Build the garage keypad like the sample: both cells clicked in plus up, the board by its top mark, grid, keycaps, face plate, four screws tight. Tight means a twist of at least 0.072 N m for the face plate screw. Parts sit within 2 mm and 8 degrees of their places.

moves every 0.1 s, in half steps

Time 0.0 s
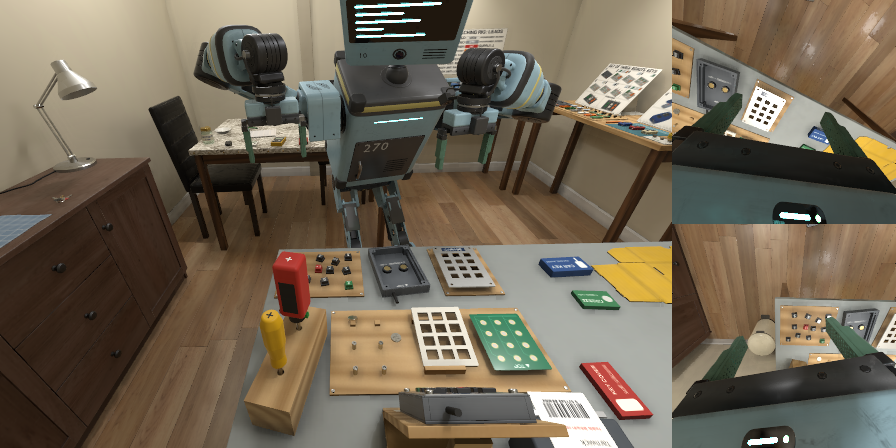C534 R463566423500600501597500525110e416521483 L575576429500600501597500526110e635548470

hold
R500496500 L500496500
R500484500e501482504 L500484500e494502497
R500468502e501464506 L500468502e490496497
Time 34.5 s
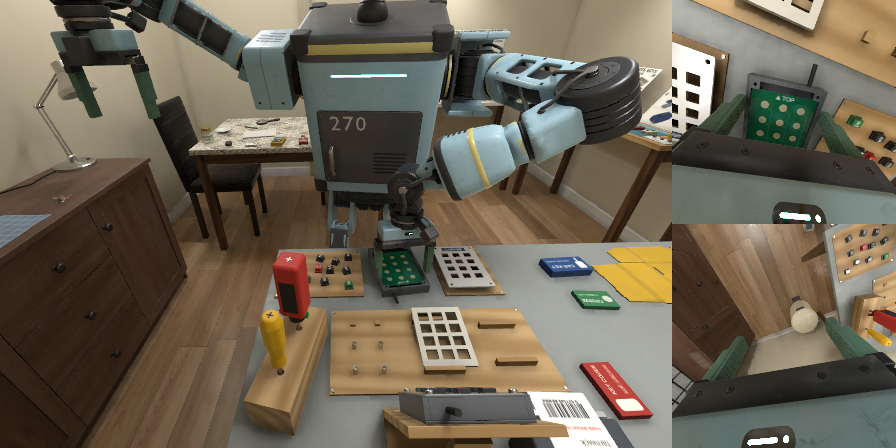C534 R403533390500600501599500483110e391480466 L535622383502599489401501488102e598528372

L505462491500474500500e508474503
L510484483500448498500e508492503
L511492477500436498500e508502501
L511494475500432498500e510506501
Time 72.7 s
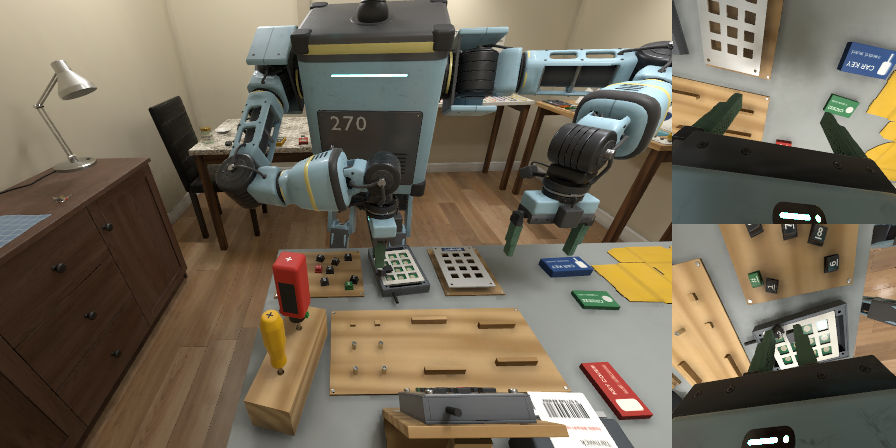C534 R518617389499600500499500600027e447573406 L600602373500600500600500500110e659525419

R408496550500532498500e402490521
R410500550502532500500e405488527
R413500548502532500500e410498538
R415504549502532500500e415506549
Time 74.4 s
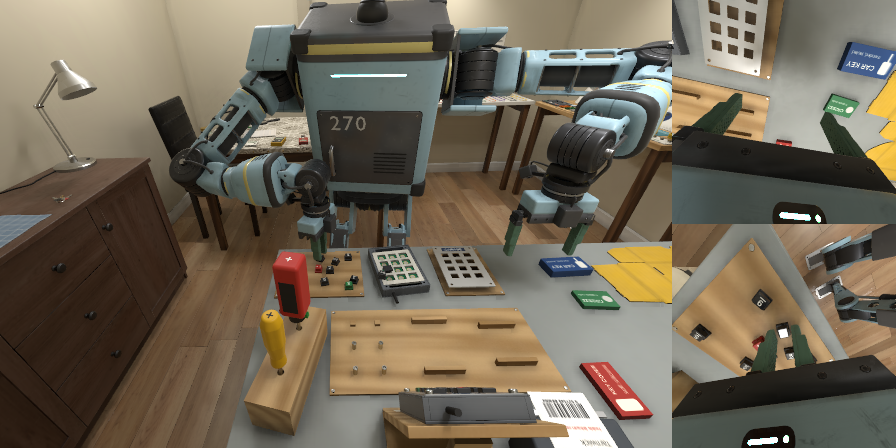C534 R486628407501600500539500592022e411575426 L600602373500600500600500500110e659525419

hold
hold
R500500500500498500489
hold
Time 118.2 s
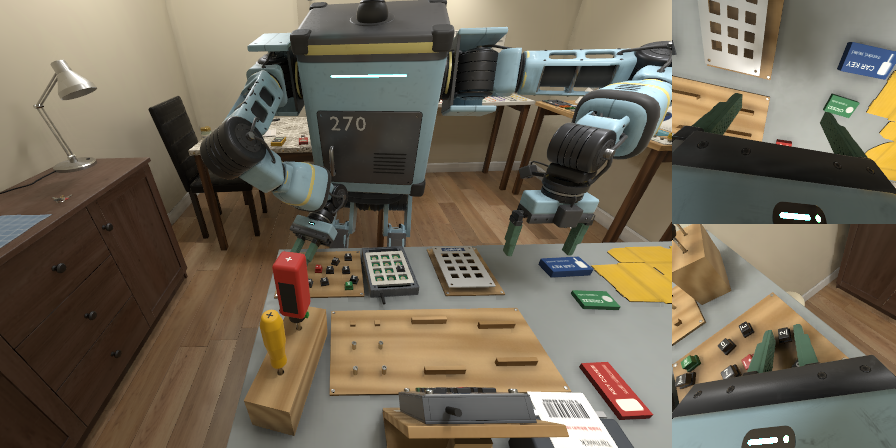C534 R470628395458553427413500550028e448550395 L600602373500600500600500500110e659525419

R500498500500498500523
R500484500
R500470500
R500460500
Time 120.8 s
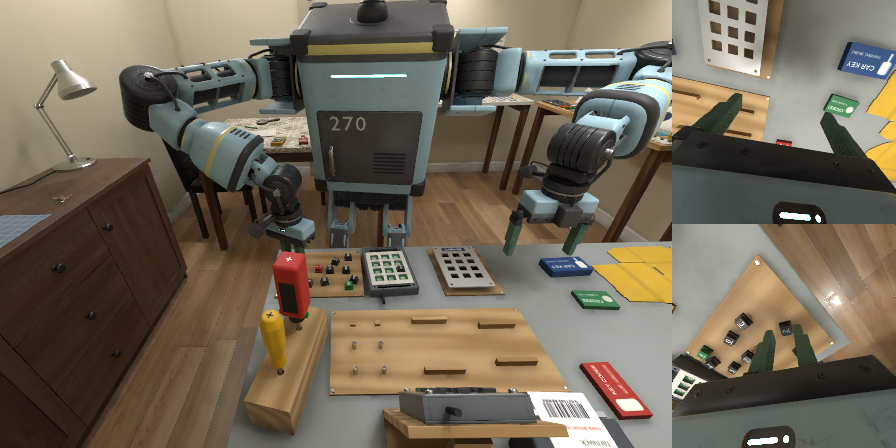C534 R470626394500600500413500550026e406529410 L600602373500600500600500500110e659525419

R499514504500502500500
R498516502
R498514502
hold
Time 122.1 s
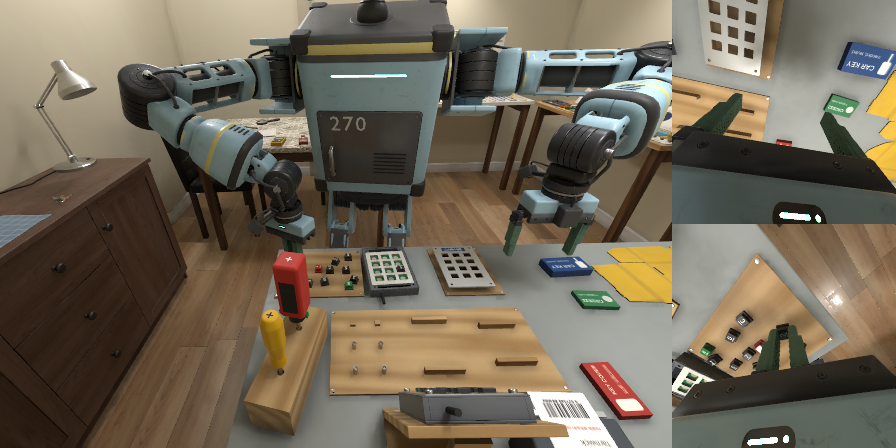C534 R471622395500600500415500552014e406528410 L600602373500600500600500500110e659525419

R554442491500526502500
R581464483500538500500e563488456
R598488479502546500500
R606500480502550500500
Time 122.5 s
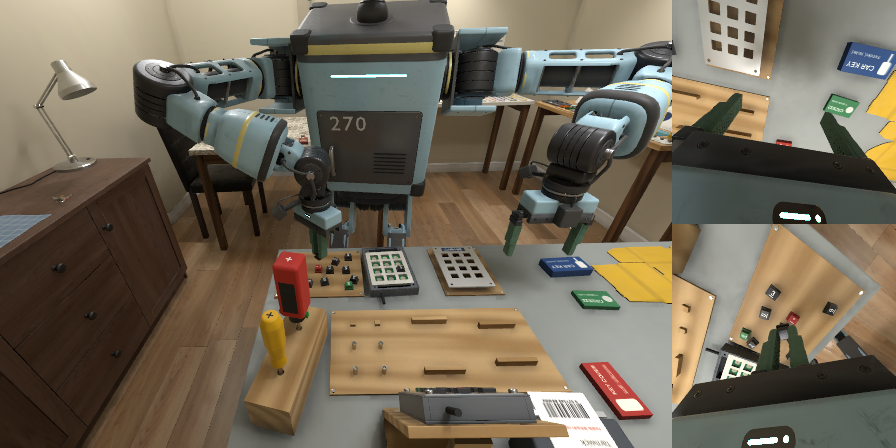C534 R489616391499600500434499575014e418526402 L600602373500600500600500500110e659525419

R606500480500550500500
R604500480500550500500
R604500478500550500500e599518471
R604502478500550502500e600514478
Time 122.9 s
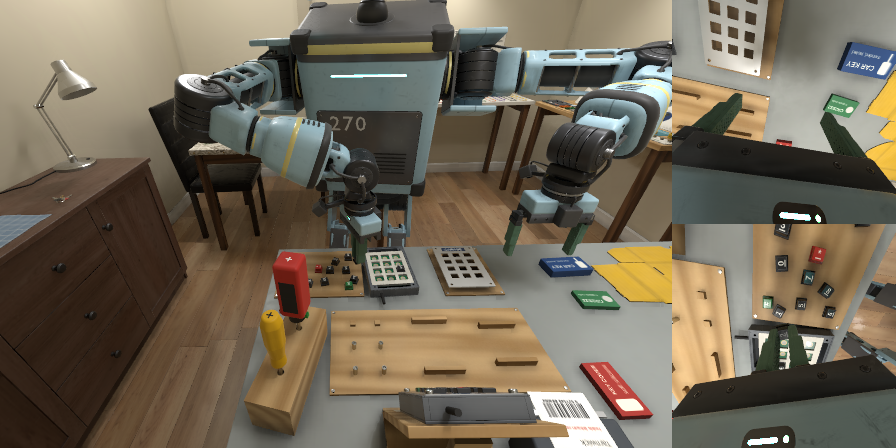C534 R512615386498600500467499594014e439531394 L600602373500600500600500500110e659525419

R600502480500548500500e595518485
R579514487500538500500
R554524489498526500500
R529536494498514500500
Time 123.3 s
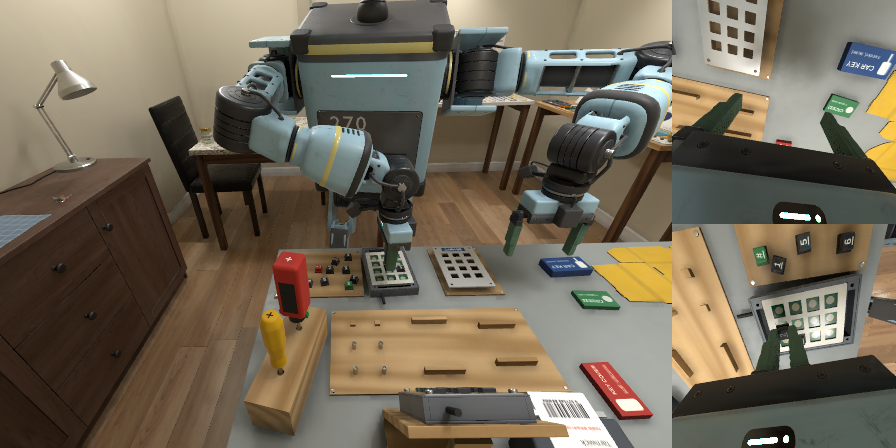C534 R528619384498600500492500600014e456536391 L600602373500600500600500500110e659525419

R513538496
R504524499500502498500
hold
hold
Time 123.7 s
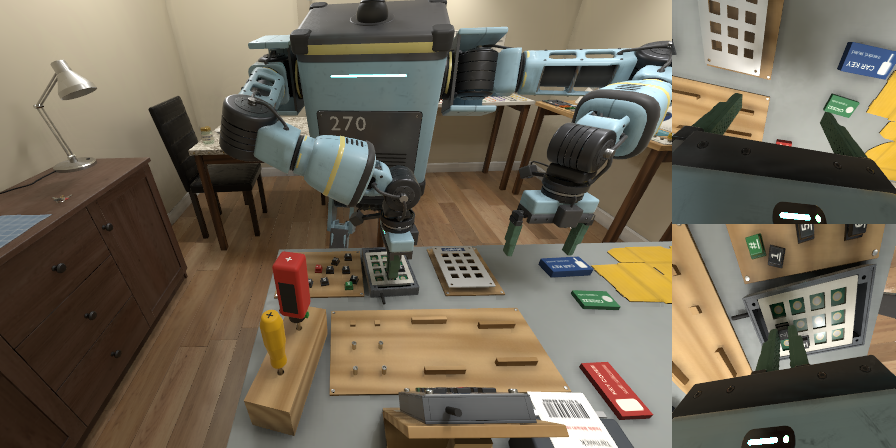C534 R529624383499600500493500600014e458540392 L600602373500600500600500500110e659525419

hold
R498502498498500500500
hold
R500502498
R500502500
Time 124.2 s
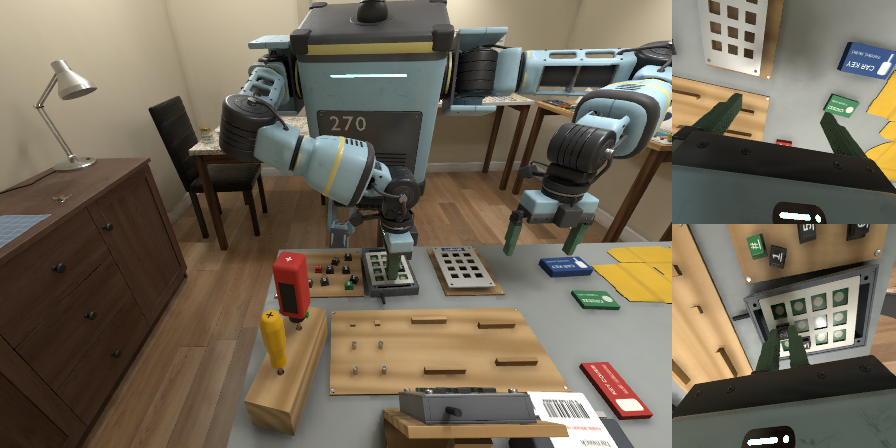C534 R529624383499600499494500600014e458540392 L600602373500600500600500500110e659525419

R500508500
R500512500
hold
hold
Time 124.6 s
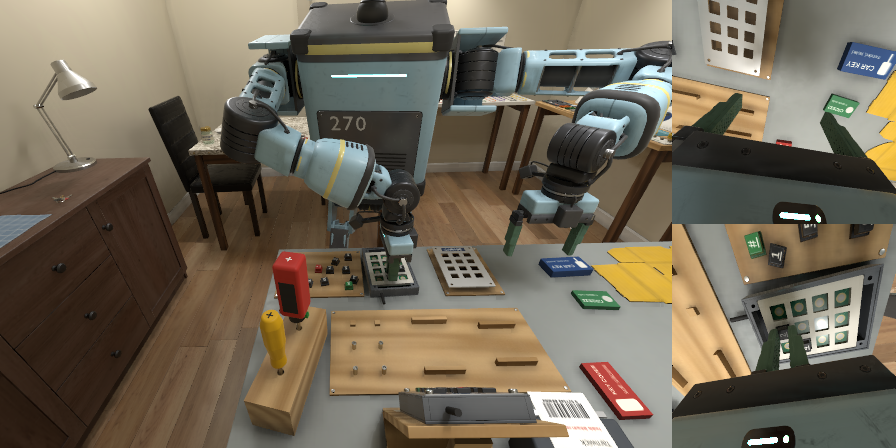C534 R529626383499600499493500600014e458541392 L600602373500600500600500500110e659525419

hold
R500500500500500500510
hold
hold
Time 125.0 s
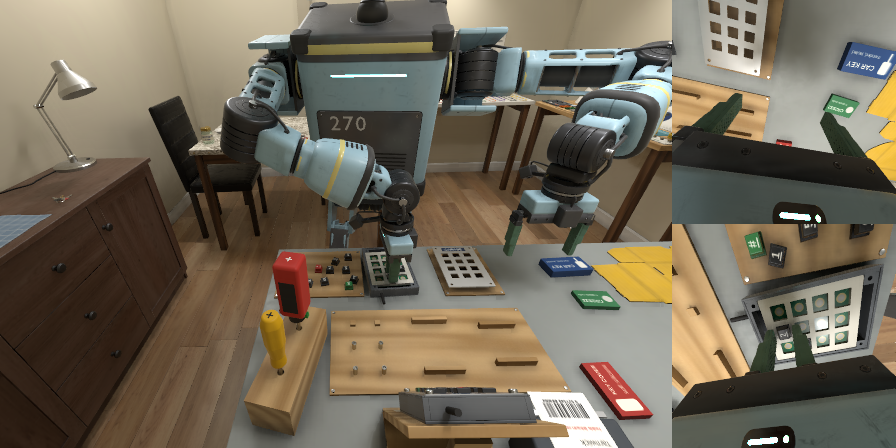C534 R529626383499600499493501600024e458541392 L600602373500600500600500500110e659525419

hold
hold
R500500500500500500492
hold
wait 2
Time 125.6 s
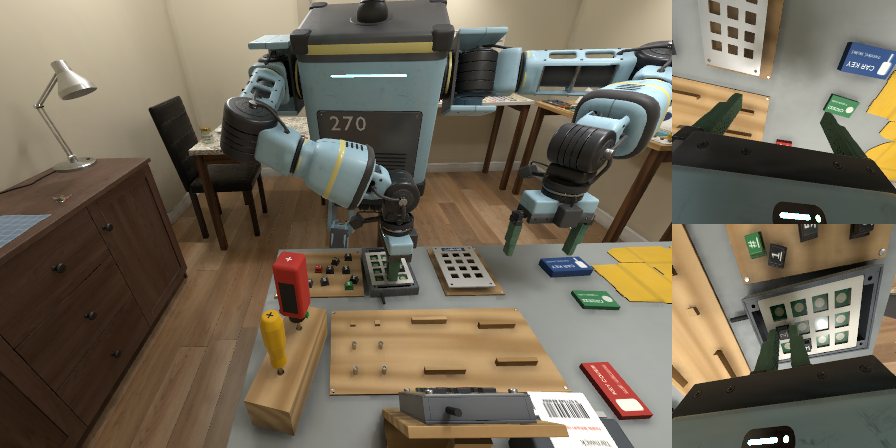C534 R529626383499600499493501600016e458541392 L600602373500600500600500500110e659525419

R500476500
R494456501500492500500
R465462503500452500500e464464497
R437482505500410500513e441466500
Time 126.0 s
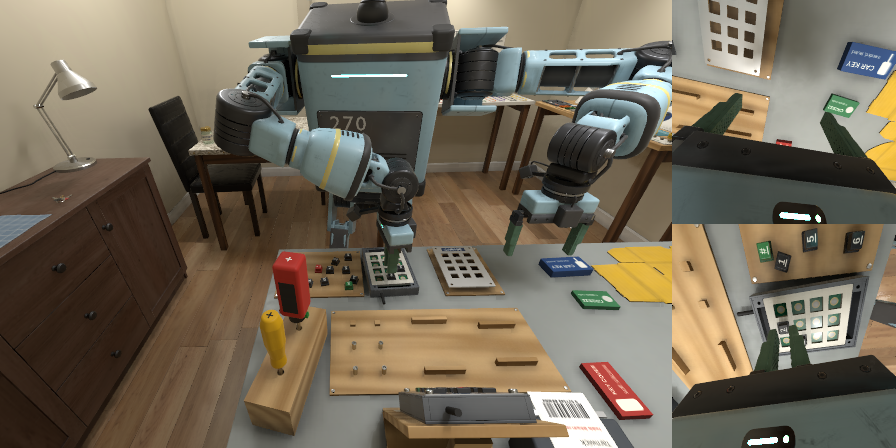C534 R526619383499600499478500598016e454536392 L600602373500600500600500500110e659525419

R426494506500394498500e433474505
R430500507500398498500e436480507
R441510506500412500500e448488509
R453520506500428500500e462498509
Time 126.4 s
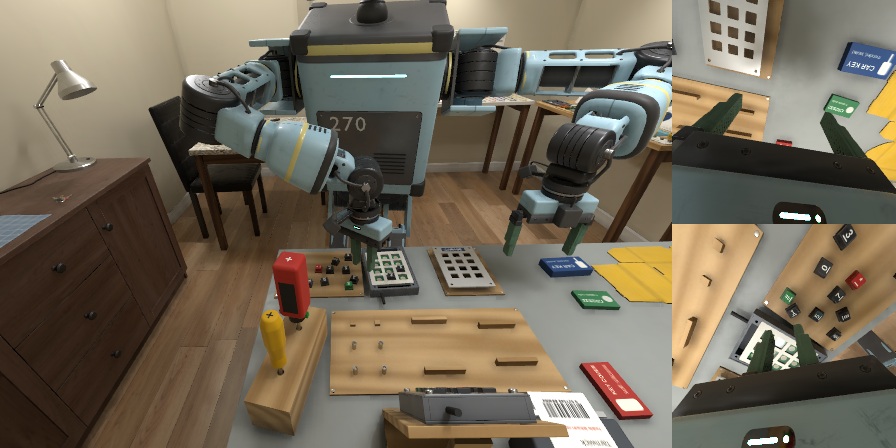C534 R511619385500600500418500558029e441532393 L600602373500600500600500500110e659525419

R469530502500454500500
R484536502500478500500
R496524501500492500500
hold
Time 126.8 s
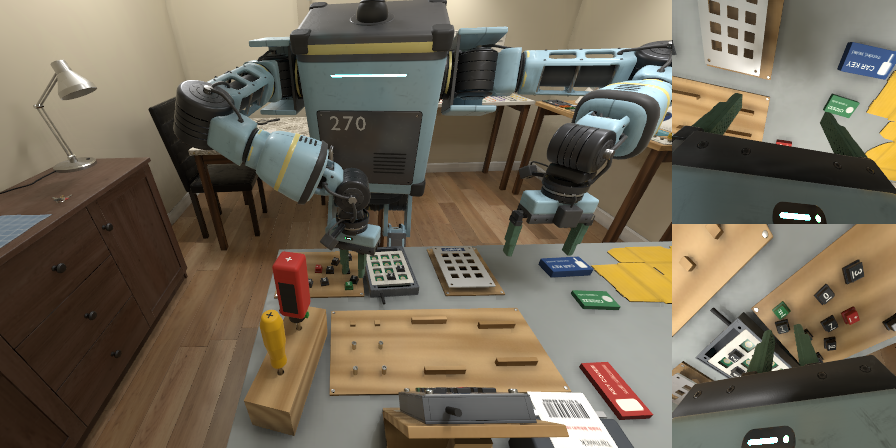C534 R506625385500600500407500538029e438534394 L600602373500600500600500500110e659525419

hold
R500500500
R500502500500500500495
R500506498500498500500
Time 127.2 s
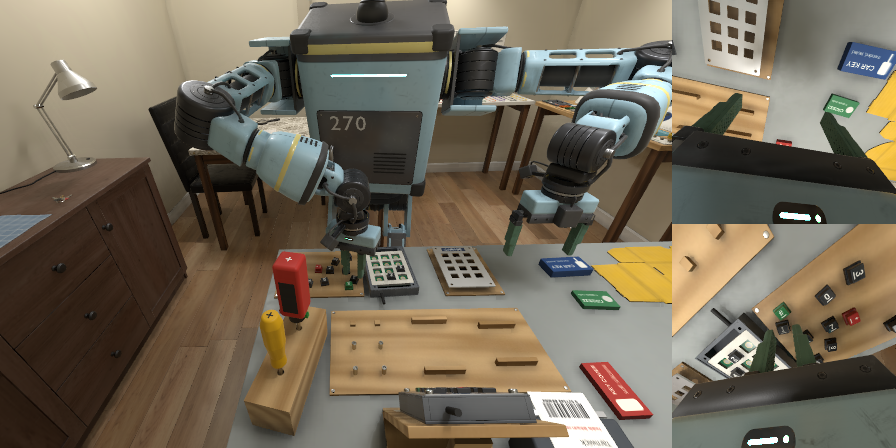C534 R506626385500600500407500537024e438534394 L600602373500600500600500500110e659525419

R502512498500496500500
R502516500
R500514500
R500508500
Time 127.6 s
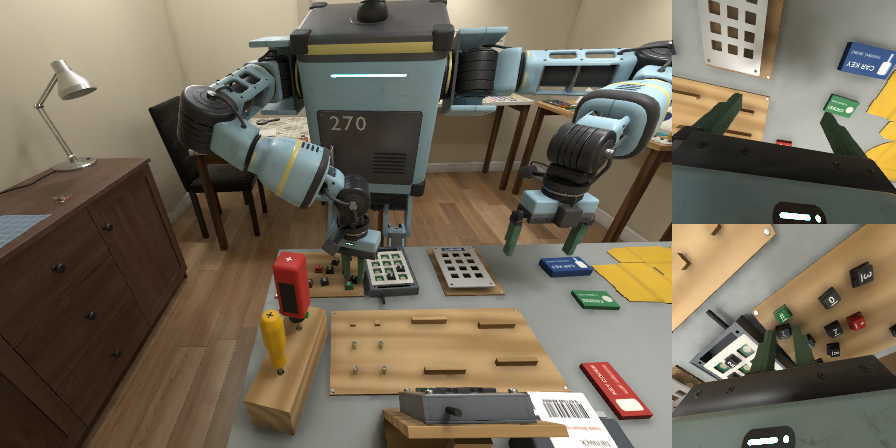C534 R507629385500600500407500536024e439536394 L600602373500600500600500500110e659525419

hold
hold
R500500500500500500489
hold
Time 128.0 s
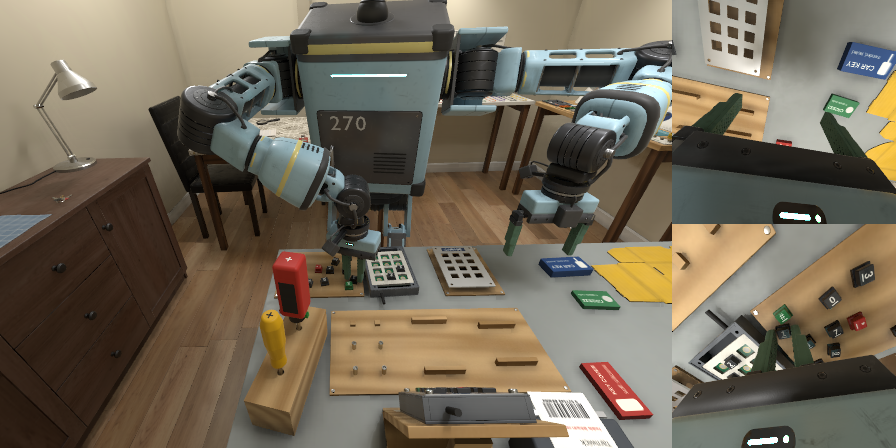C534 R507629385500600500407500536016e439536394 L600602373500600500600500500110e659525419

hold
hold
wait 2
R500476498
R506452499500498500500
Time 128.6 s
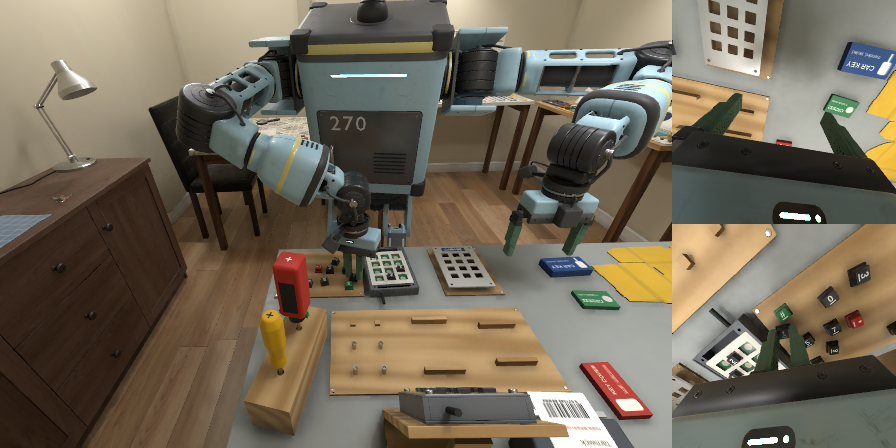C534 R507625385500600500407500536016e439535394 L600602373500600500600500500110e659525419

R535444499500486502500
R567454499500470502500
R591472497500460502500e585488486
R600492496500458500500e596502489
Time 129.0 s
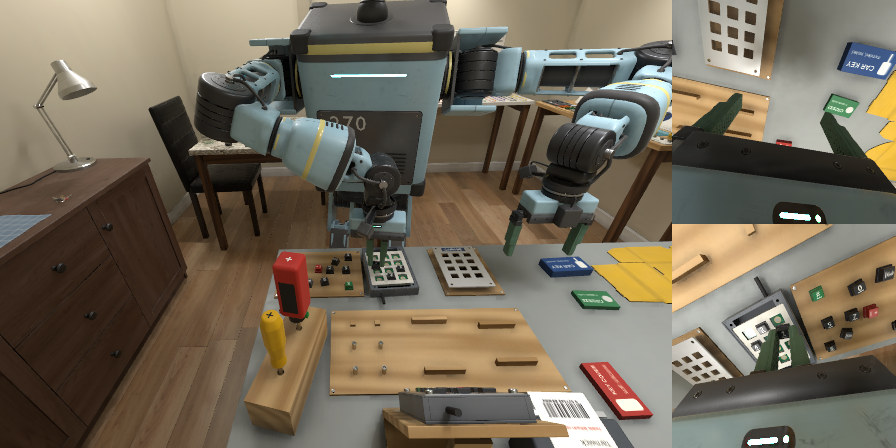C534 R522617384499600500401499513016e449531392 L600602373500600500600500500110e659525419

R589506496500462500500
R571516498500470500500
R543528498500482500500
R518534499498492500500
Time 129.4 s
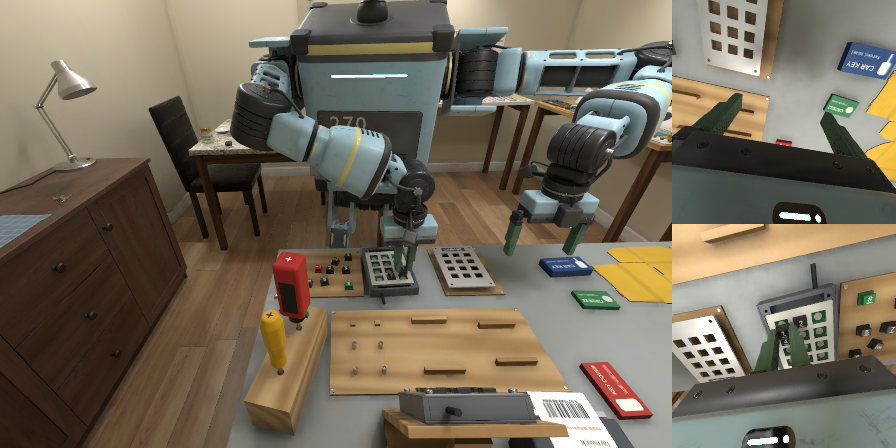C534 R535622383499600500400499495016e465535391 L600602373500600500600500500110e659525419

R506524499
R502508500
hold
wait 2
R498502500
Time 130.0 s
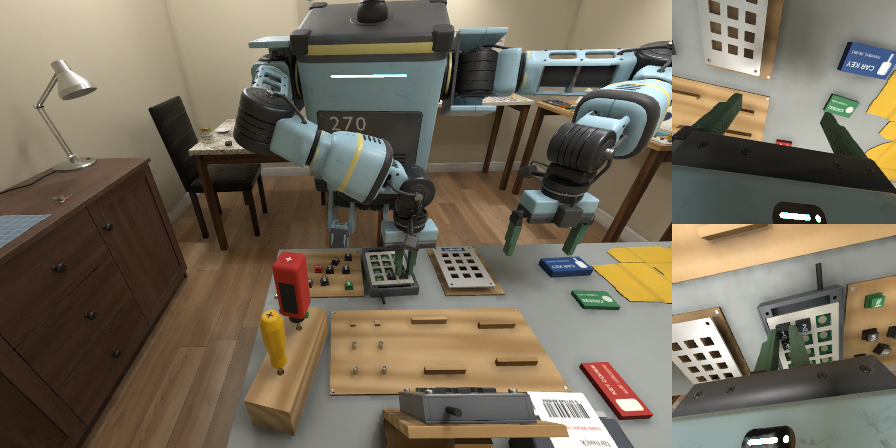C534 R536624383499600499400499494016e466537392 L600602373500600500600500500110e659525419

hold
R500504500502498500500
R500508500
R500510500500500500500
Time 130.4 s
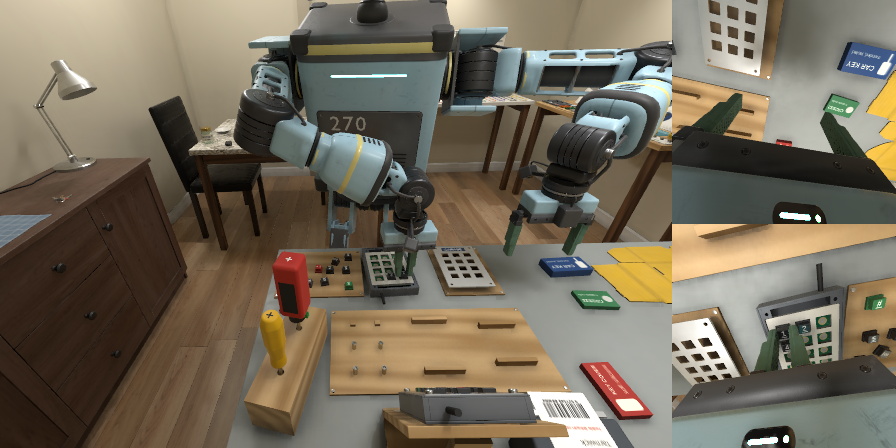C534 R535625383499600500400499493016e466538392 L600602373500600500600500500110e659525419

R500506500
hold
hold
R500500500500500500503
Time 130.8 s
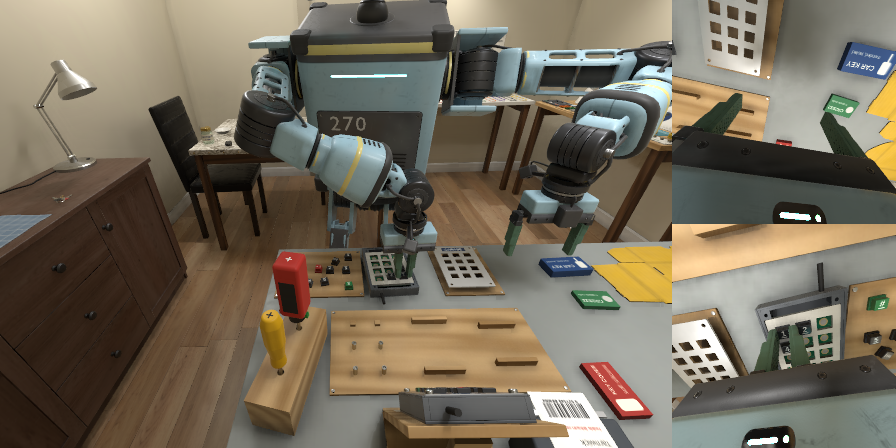C534 R535625384499600500400499493016e466538392 L600602373500600500600500500110e659525419

hold
hold
hold
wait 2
R500474500
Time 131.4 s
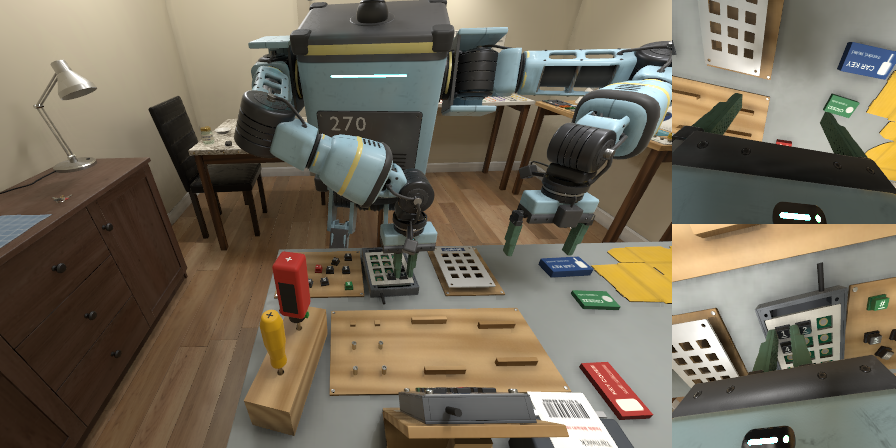C534 R535625384499600500400499493019e466538392 L600602373500600500600500500110e659525419

R492452499500508500500
R450456497500544500500e446462495
R405474499502584500510e407466499
R385488498502602498500e390478507
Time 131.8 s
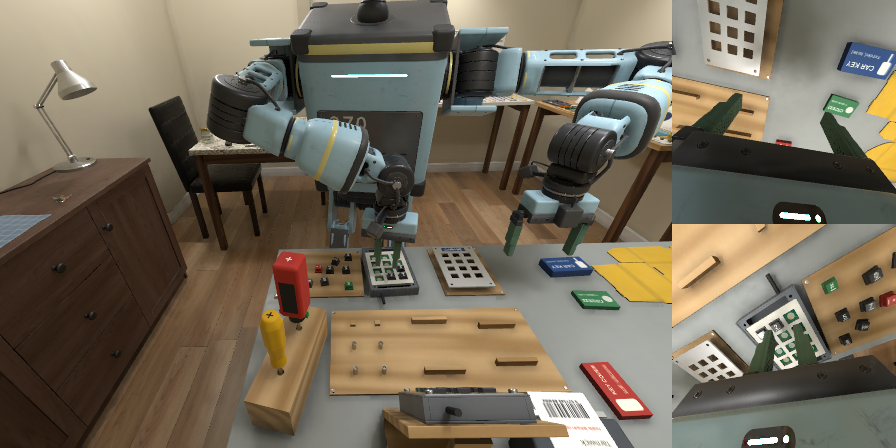C534 R522617383499600500406499535029e455531391 L600602373500600500600500500110e659525419

R383498498500604498500e389486515
R385502498502604500500e392492521
R387500498502602500500e393494530
R389500497502600500500e400496537
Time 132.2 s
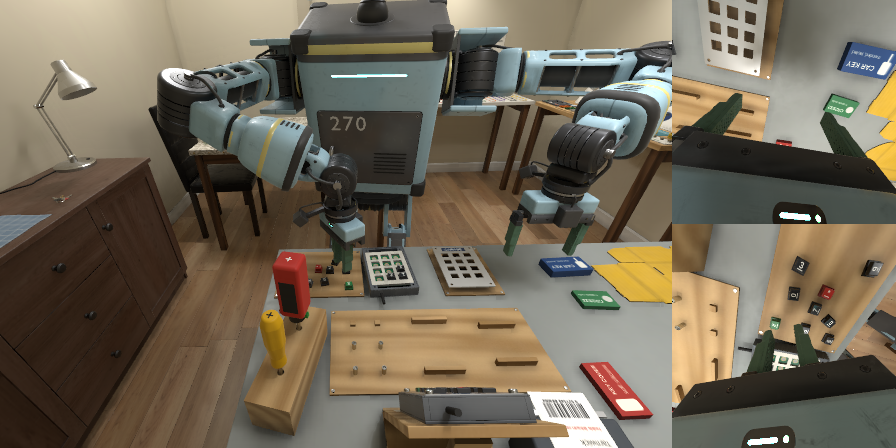C534 R497617383500600500457500590029e431529396 L600602373500600500600500500110e659525419

R395504498502596500500e407498542
R415514498500578500500e430506537
R441528500502556500500
R468538500502532500500
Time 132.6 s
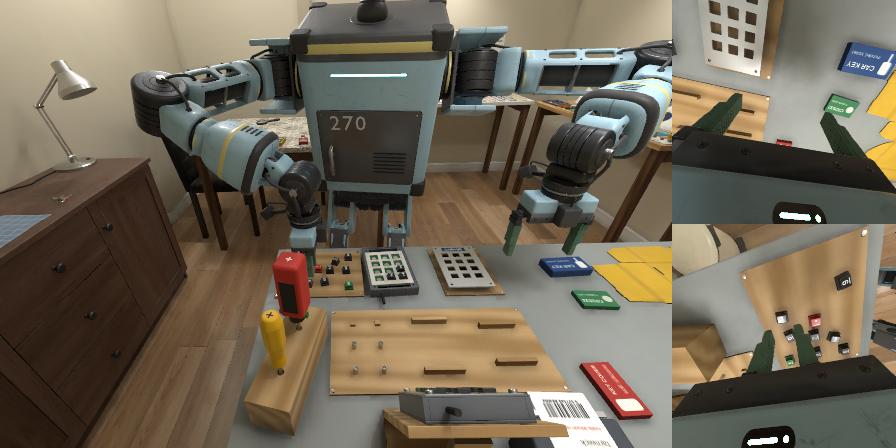C534 R481621383501600500509500600029e415531404 L600602373500600500600500500110e659525419

R486540498500512502500
R496526499
R500508500500500500500
hold
hold
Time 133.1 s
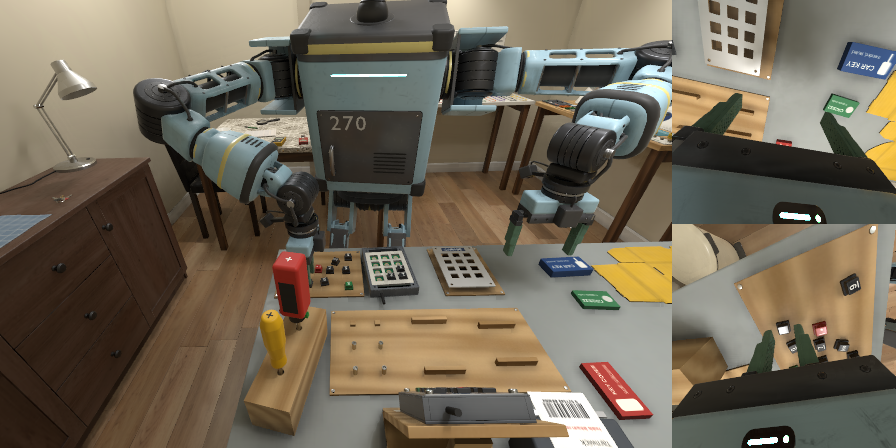C534 R480625383500600500511500599029e414534404 L600602373500600500600500500110e659525419

R502506498500502500495
R502512498
R502516498500502500500
R502514498
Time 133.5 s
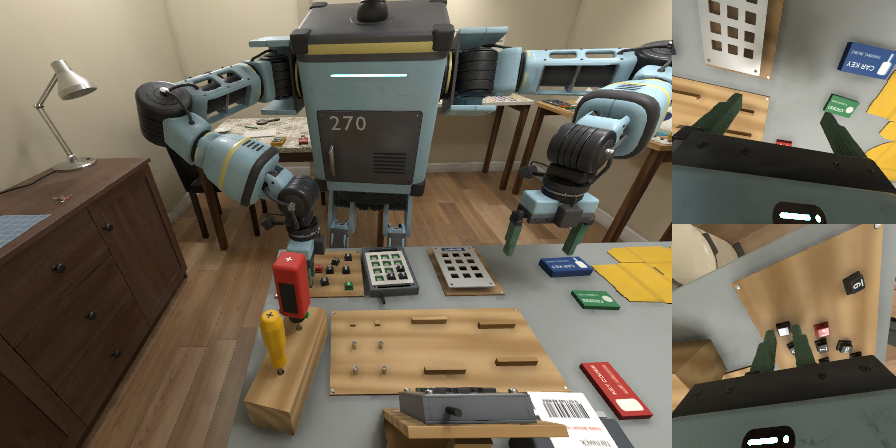C534 R480628382500600500513500599024e415536404 L600602373500600500600500500110e659525419

R502510500
hold
hold
R498500500500500500489
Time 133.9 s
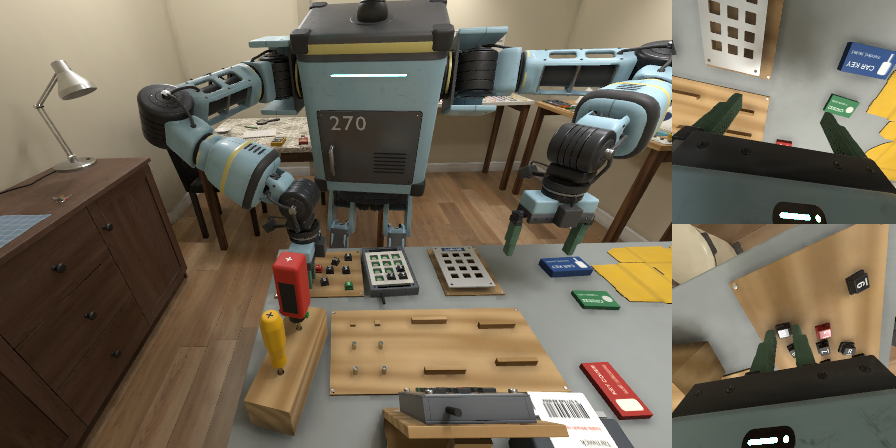C534 R480629382500600500513500599024e416537404 L600602373500600500600500500110e659525419

hold
R500500500
hold
hold
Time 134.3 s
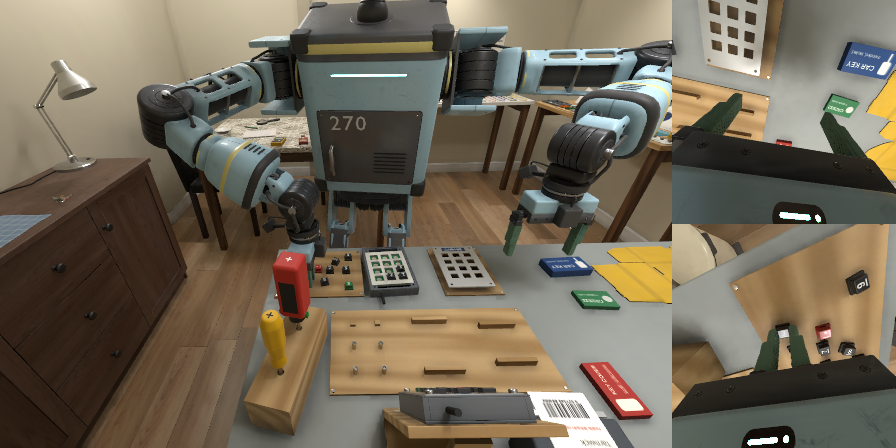C534 R480629382500600500513500599016e416537404 L600602373500600500600500500110e659525419

hold
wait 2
R500474500
R504448501500494500500e496464499
R528440500500464500500e516458486
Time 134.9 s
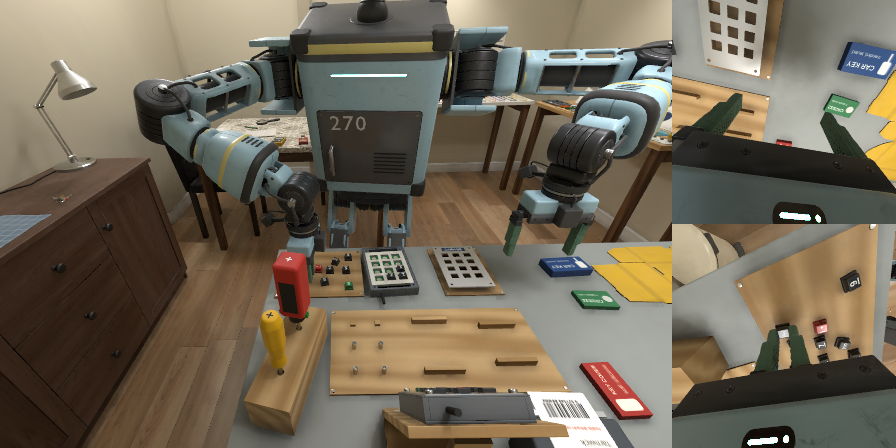C534 R480623382500600500511500599016e415533404 L600602373500600500600500500110e659525419

R556452502500432500500e542466474
R574472502500410502500
R581488499500400502500
R585500502500398500500
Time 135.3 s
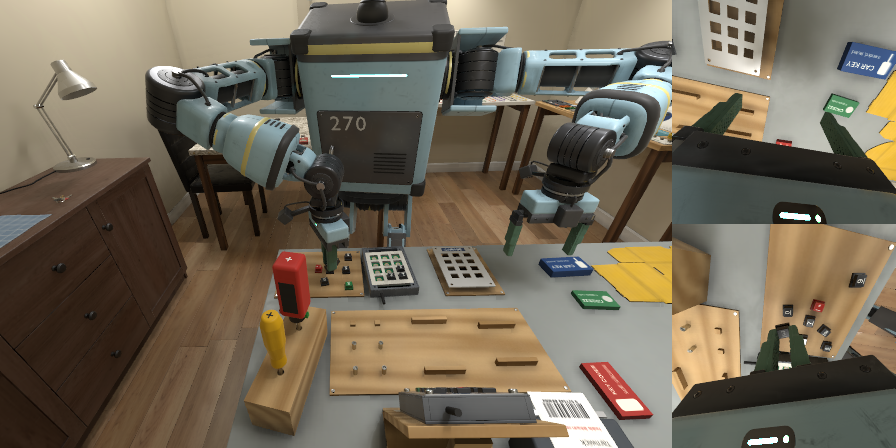C534 R495616382499600500451499587016e427528398 L600602373500600500600500500110e659525419

R583500501498398500500e579500473
R583500501498398500500e580498477
R581502501500402500500e577502482
R570510502500414500500e566510489
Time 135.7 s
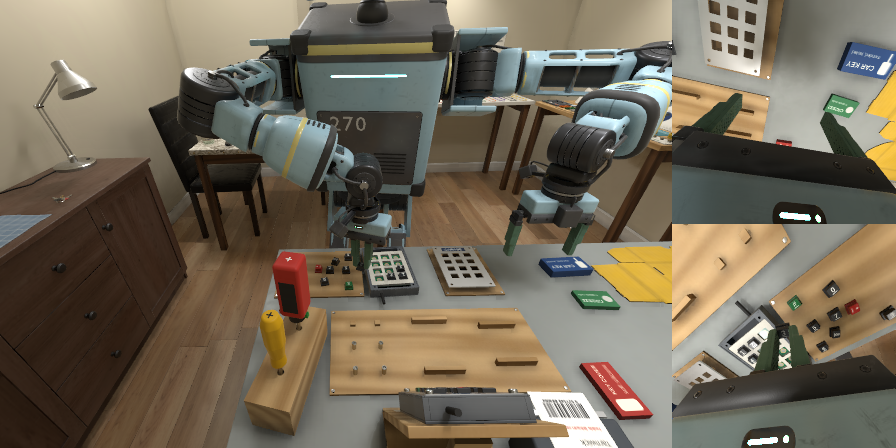C534 R513617383499600500405499530016e444529392 L600602373500600500600500500110e659525419

R555518499498432500500e553516493
R534530501498458498500e535522497
R516536500500478498500
R504524499
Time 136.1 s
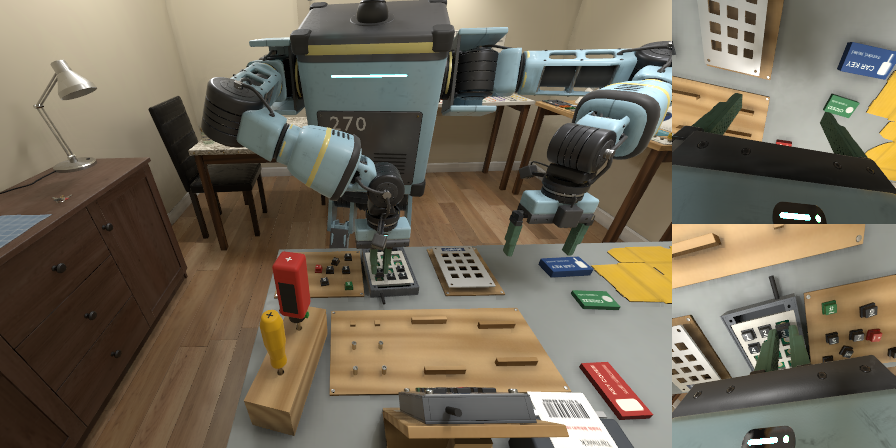C534 R521622383499600500400499494016e453533391 L600602373500600500600500500110e659525419

R500508500
hold
hold
hold
R500502502
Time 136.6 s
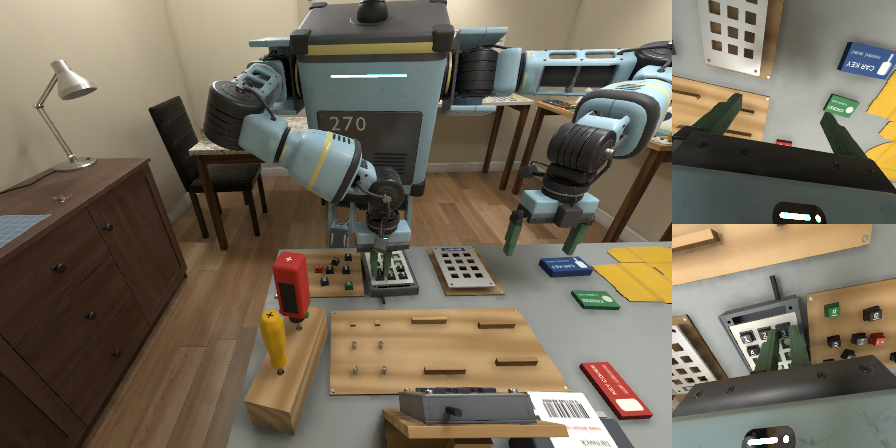C534 R521623383500600500400500494016e453534391 L600602373500600500600500500110e659525419

R500504502
R500504502
R500508500
R500510500
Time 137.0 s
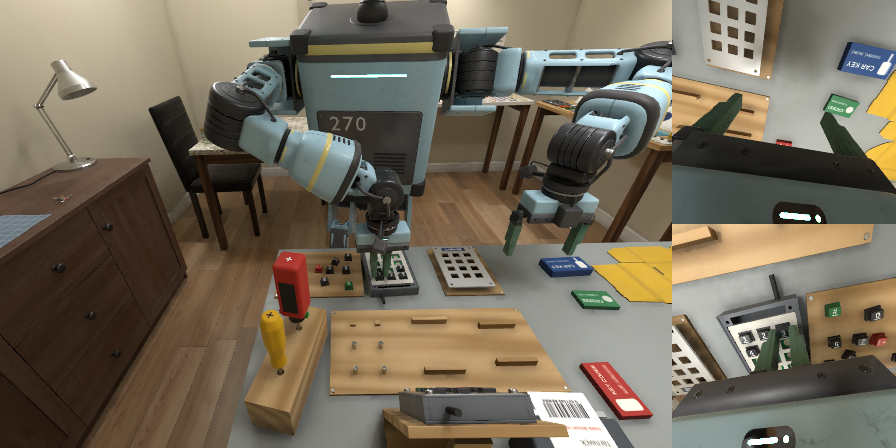C534 R521625383500600500400500494016e453535392 L600602373500600500600500500110e659525419

R500508500
hold
hold
R500500500500500502503
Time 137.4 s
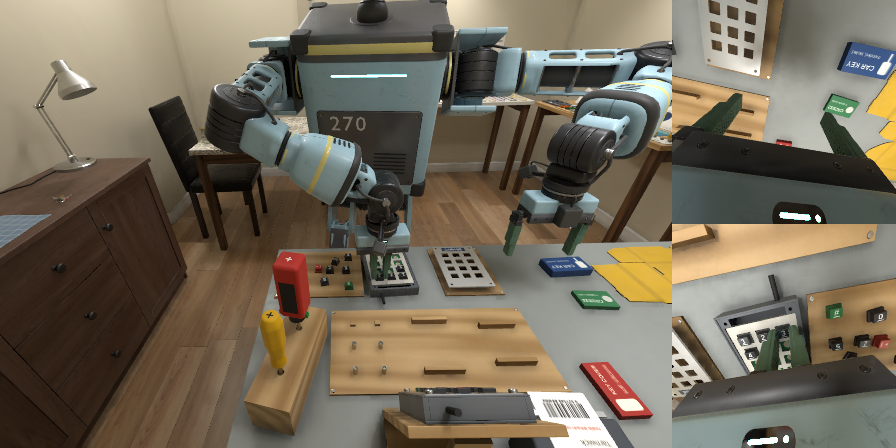C534 R521626383500600500400500494016e453535392 L600602373500600500600500500110e659525419

hold
hold
hold
R498476500
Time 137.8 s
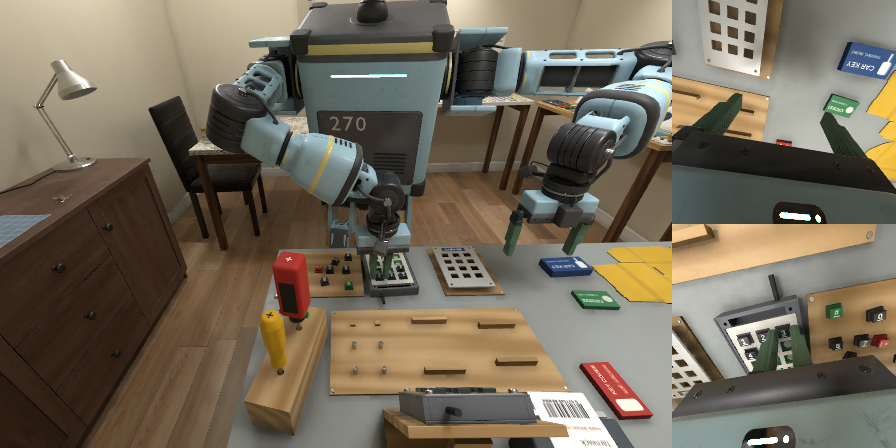C534 R521626383499600500400499494019e454535392 L600602373500600500600500500110e659525419

R492454503
R454462524500500498500
R417484547500498498510e415470513
R410502550e419480515
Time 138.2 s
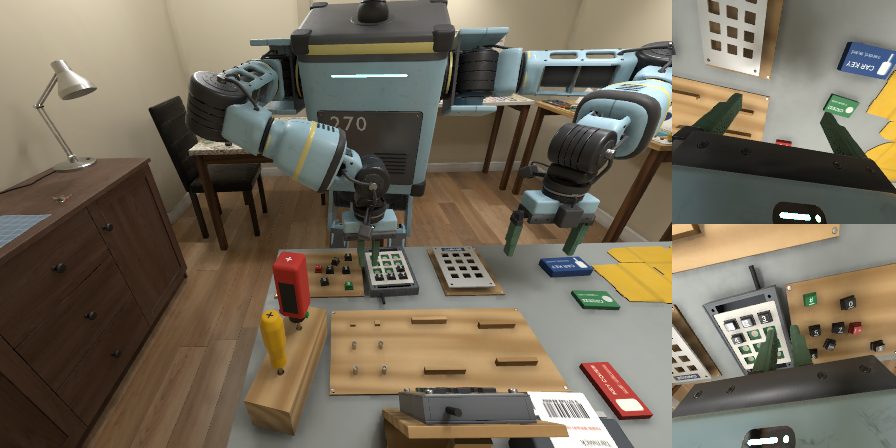C534 R512619388500600500400500493025e443529393 L600602373500600500600500500110e659525419

R432514539e440494514
R460532523e469514508
R483534508500500500500
R495526503
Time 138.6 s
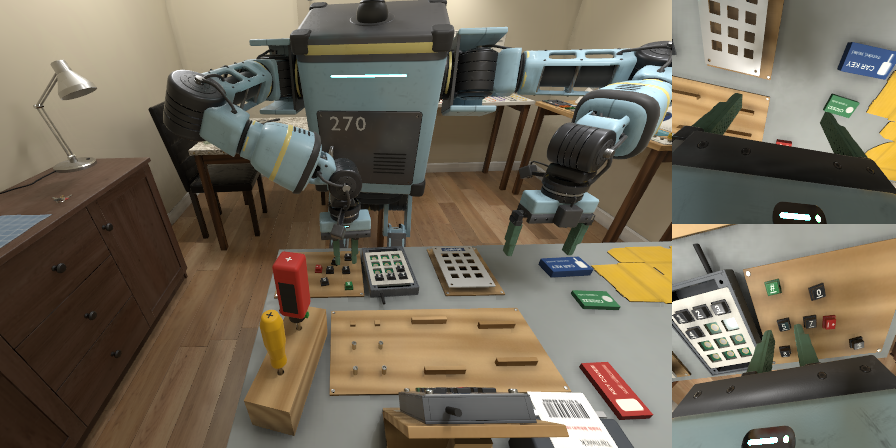C534 R502624394500600500400500493029e434531395 L600602373500600500600500500110e659525419

hold
R500500500
hold
R500500500500500500495
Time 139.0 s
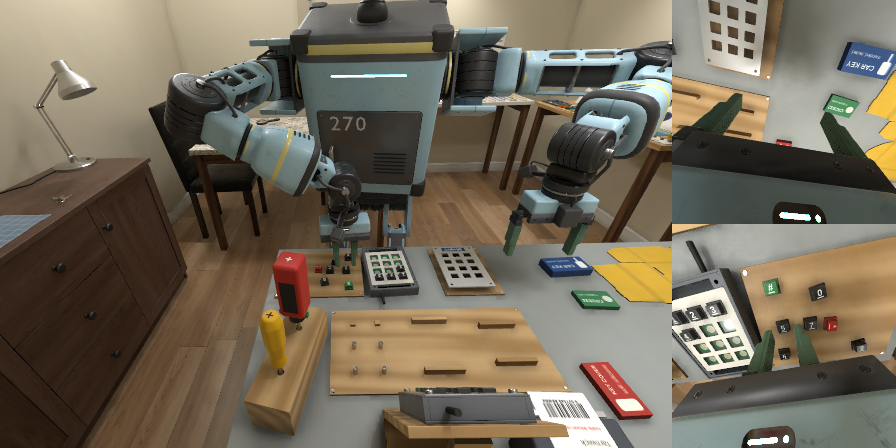C534 R502625394500600500400500493026e434532395 L600602373500600500600500500110e659525419

R500506498
R501514496
R500516498
R500516500
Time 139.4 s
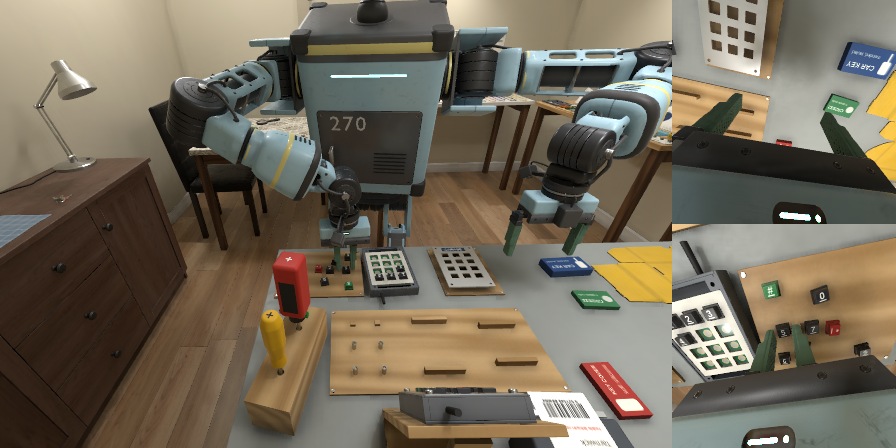C534 R502628393500600500400500493024e435533395 L600602373500600500600500500110e659525419

hold
hold
hold
R500500500500500500489
hold
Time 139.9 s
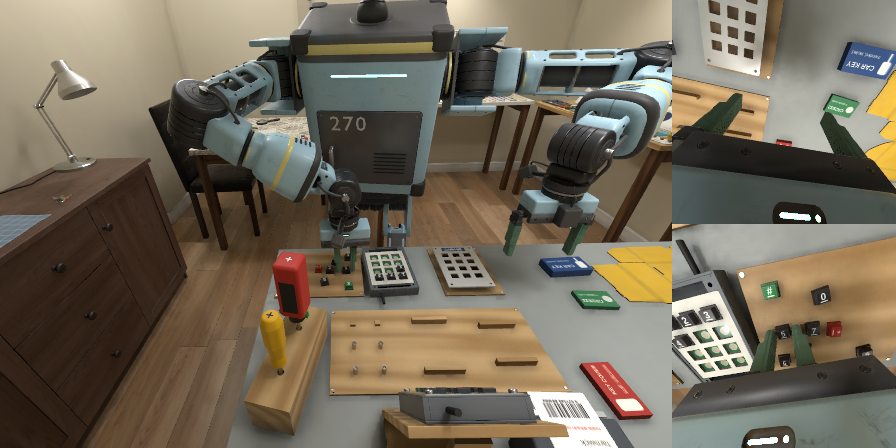C534 R502629393500600500400500493021e435534395 L600602373500600500600500500110e659525419

hold
hold
hold
hold
R500478500
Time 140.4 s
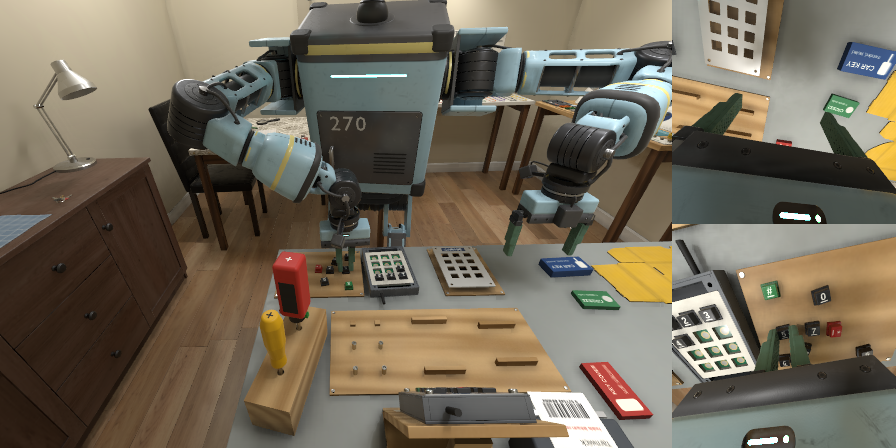C534 R502629393500600500400500493016e435534395 L600602373500600500600500500110e659525419

R506456499
R531446494
R560452492
R582470489e577490482
